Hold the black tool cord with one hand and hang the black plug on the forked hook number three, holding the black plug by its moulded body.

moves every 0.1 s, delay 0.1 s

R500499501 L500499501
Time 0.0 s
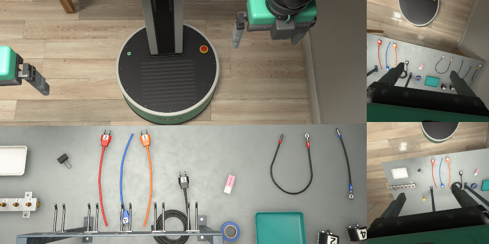C575 R422643299500600500600500508110e353603360 L543652329500600501600500508110e621612377

L499502500
L497507497500500500497
L493515491499500500500
L489523486498500500494
L486531481497500500500
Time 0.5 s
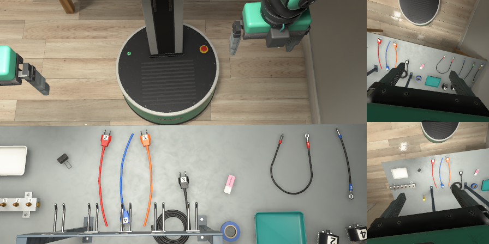C575 R422643298500600501600500508110e354603359 L540659325500600500600500508101e620614373

L483537477496499500492e487508478
L481540474495499499500e484507476
L481540474494499499493e483510475
L481541474494499500500e483514475
L481541474494499500493e482515475
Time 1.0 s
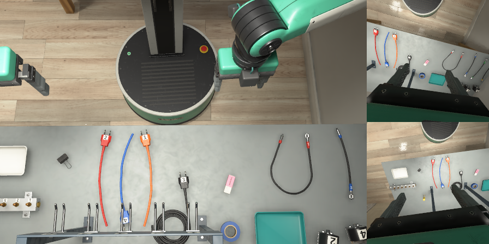C575 R422643298500600501600500508110e354603360 L531680311502600492600499510086e612619360

L482541473494500500500e480515475
L482541473494500500493
L481541473494499500500
L481541474494499500493
L481541474494499500500
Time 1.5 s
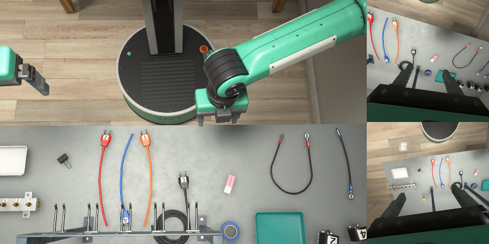C575 R422643298500600501600500508110e354603360 L521702297503598482599499511065e601628347

L482541473494499500495
R501499502 L482541473494499500500e472520479
L482541473494499500500e471522480
L482541474494499500500
L484542476495500500500
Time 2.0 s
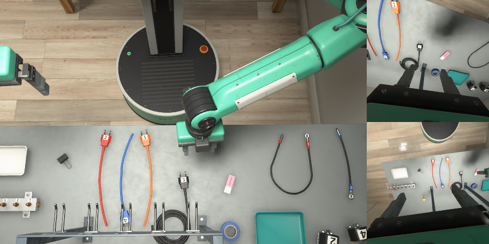C575 R422643298500600501600500508110e353603360 L510727281504596473599499512060e587639336

L485544477494500500500
L486546479494499500500
L488547482494499500500
L491547485495499500500
L495545490496499500500
